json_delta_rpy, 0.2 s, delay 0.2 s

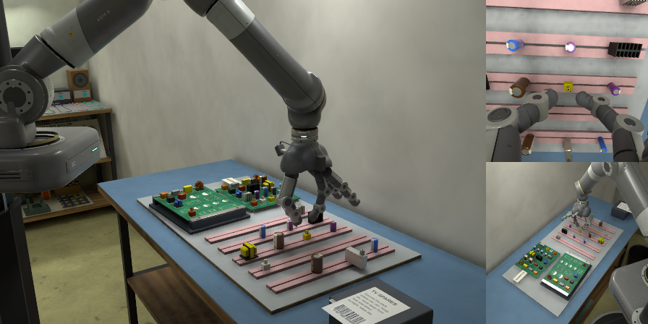R 654 78 880, 1 1 -100, 83 55 1, 24, tips 0 -25 176, 30 125 157, 0 23 178, -30 125 157. Base. Camera 580 -985 1301, -6 96 -27, 100 5 -3

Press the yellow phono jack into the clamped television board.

{"arm": {"position": {"x": 0.1, "y": 0.1, "z": -2.4}}}
